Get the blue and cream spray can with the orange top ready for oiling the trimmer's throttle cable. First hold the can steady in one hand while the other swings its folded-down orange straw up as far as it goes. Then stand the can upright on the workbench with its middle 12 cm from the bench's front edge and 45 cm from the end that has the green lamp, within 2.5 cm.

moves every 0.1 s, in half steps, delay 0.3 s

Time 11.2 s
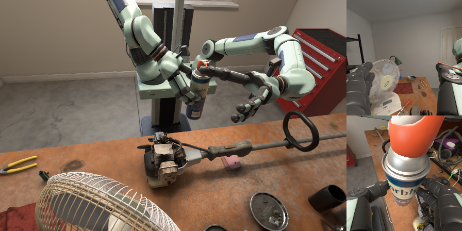C545 R531603385575562475469500405058t500458676i515538678m485540678e438536477 L538569346406488467467501594152t500592676i515409678m485409678e625579455

R488500497 L543522496
R473498493 L567522493
R451496487500504500500 L583518492t500501500
R431496483500506500500 L583512492
R410496479500512500500 L573510493t500502499
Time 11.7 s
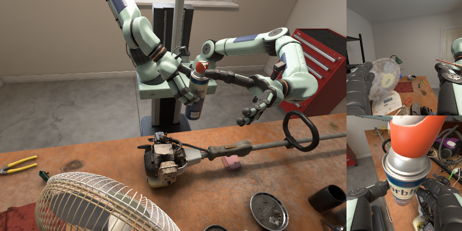C545 R530604385575562476469500405058t500458676i515539678m485540678e438536477 L545572345406488467467500594152t500590677i515409678m485409678e627580455

R394498473500520500500 L559508494
R384498472500528500500 L541504496
R382498474502532500500 L526502499
R380498474502536500500
R380498472500536502500
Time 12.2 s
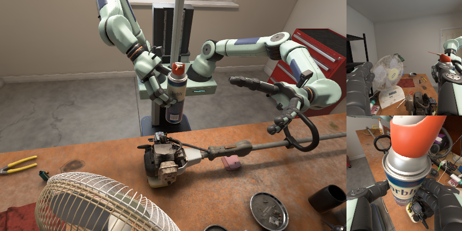C545 R508604379572562467458500409058t500458676i515539678m485540678e435536483 L563575343406488467467500594152t500592676i515409678m485409678e631585455

R382502472500536502500 L500498500
R382504470500536502500 L500498500
R384514470502536500500
R386522473502536500500
R388534473500536502500
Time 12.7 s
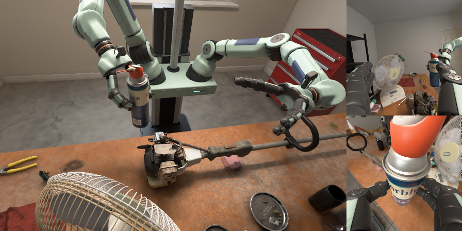C545 R476604371558562447432501427058t500458676i515539678m485540678e432535492 L566575343406488467467500594152t500592676i515409678m485409678e632586455

R392542473500536502500
R398552476500536502500
R400562476500536502500
R404568476500534502500
R406572477502532502500
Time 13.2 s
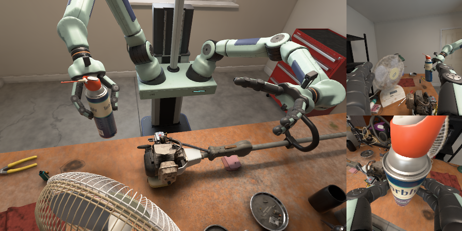C545 R446612363538563432412501452058t500458676i515539678m485540678e430536493 L566576343406488467467500594152t500592676i515409678m485409678e632586455

R410578477502524500500
R416584480500516500500
R424592480
R435596484500504502500
R455588489
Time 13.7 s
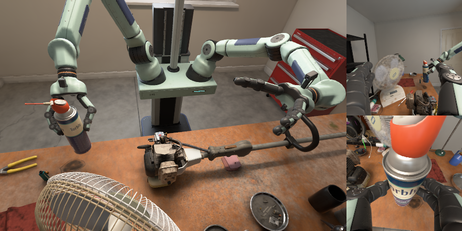C545 R421632356519564425403501477058t500458676i515539678m485540678e428538482 L566576343406488467467500594152t500592676i515409678m485409678e632586455

R475574493
R490554497
R498538500
R500524500
R500514500
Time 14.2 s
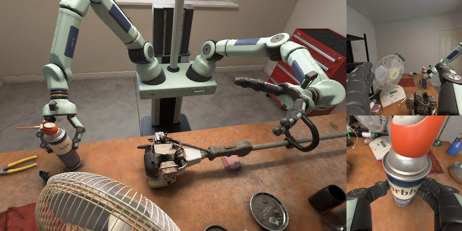C545 R408654353516564425402500479058t500458676i515539678m485540678e422547465 L566576343406488467467500594152t500592676i515409678m485409678e632586455

hold
R502502502500500500500
hold
hold
R500498500
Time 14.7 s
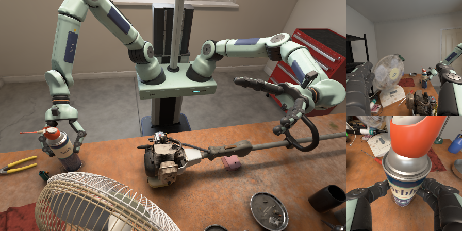C545 R408659353516564425402500479058t500458676i515538678m485540678e420550461 L566575343406488467467500594152t500592676i515409678m485409678e632586455

hold
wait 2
R500500500t500520496i500484497m500483496
Rt500508499i500493499m500493499
Rt500499500i500500501m500500501
Ri500501500m500501500
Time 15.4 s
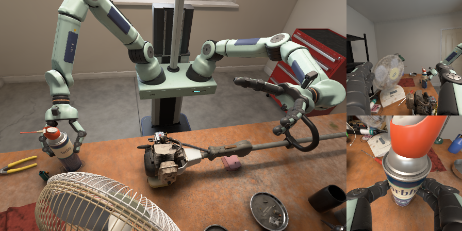C545 R408659353516564425402500479058t500458676i515539678m485540678e420550461 L566576343406488467467500594152t500592676i515409678m485409678e632586455

Ri500501500m500501500
Rt500500499i500501500m500501500
Rt500499500i500502500m500502500
Rt500495500i500508500m500507500
Rt500490500i500510499m500509499
Rt500489500i500512500m500511500
Rt500489500i500512500m500511500
Rt500490500i500512500m500511500
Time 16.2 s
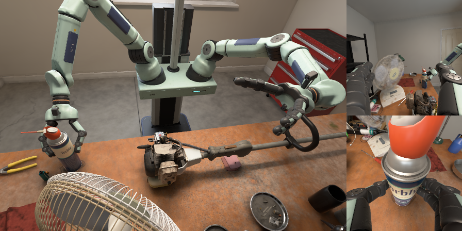C545 R408659353516564425402500479066t500454676i515542678m485543679e420550461 L566576343406488467467500594152t500592676i515409678m485409678e632586455

Rt500489500i500512500m500512500
Rt500489500i500511500m500512500
Rt500488500i500511500m500512500
Rt500489500i500511500m500512500
Rt500491500i500509500
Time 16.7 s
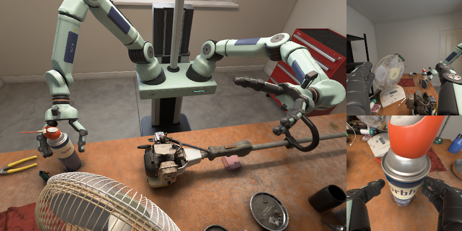C545 R408659353516564425402500479100t500438677i515560678m485560678e420550461 L566576343406488467467500594152t500592676i515409678m485409678e632586455

hold
Rt500498500
Rt500501500
Rt500501500
R499496506
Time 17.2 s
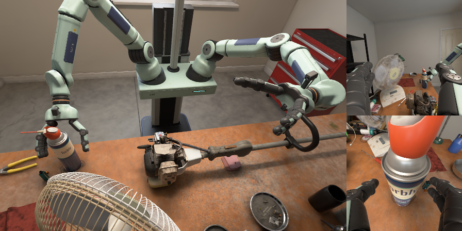C545 R408659353516564425402500479130t500423677i515575679m485575679e420550461 L566576343406488467467500594152t500592676i515409678m485409678e632586455

R499492514
R495480526
R492468539
R488454555
R485444567
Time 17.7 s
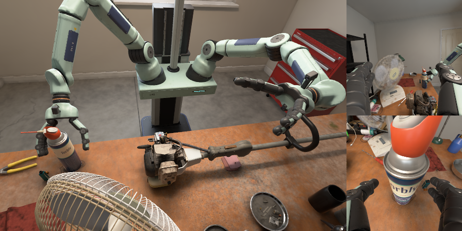C545 R408658355516564425402500479130t500423677i515575679m485575679e420549463 L566576343406488467467500594152t500592676i515409678m485409678e632586455

R485440569
R485444567
R489458551
R492472535
R496488518
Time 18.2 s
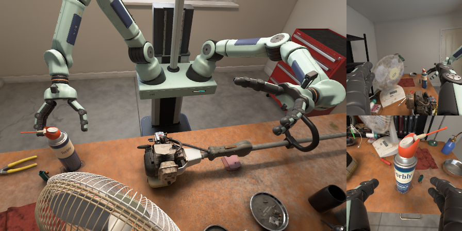C545 R404645370516563424402500480130t500423677i515575679m485575679e423541479 L566575343406488467467500594152t500592676i515409678m485409678e632586455

hold
R500500500
hold
hold
hold
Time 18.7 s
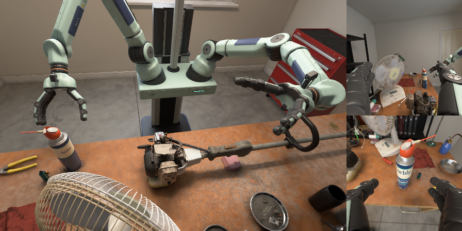C545 R403640376516564424402500479130t500423677i515575679m485575679e426538488 L566576343406488467467500594152t500592676i515409678m485409678e632586455

hold
hold
hold
hold
hold
